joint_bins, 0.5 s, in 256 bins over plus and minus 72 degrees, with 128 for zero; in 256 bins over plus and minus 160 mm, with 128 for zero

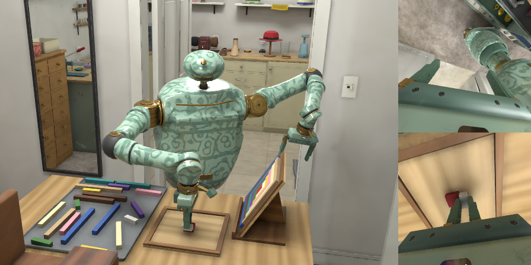R joints 95 37 -89 87 120 -107 23, 555 -206 50, -1 0 -100, 87 -50 -1, 16. L joints 30 112 -27 138 142 -91 47, 259 361 111, -22 -15 -96, -21 -96 19, 110. Torso joints 276. Base. Camera 1736 -571 806, -89 30 -33, 31 95 2

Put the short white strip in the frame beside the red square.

126 128 128 128 126 130 128 22 128 128 128 128 128 128 128 255 128 128 128 128
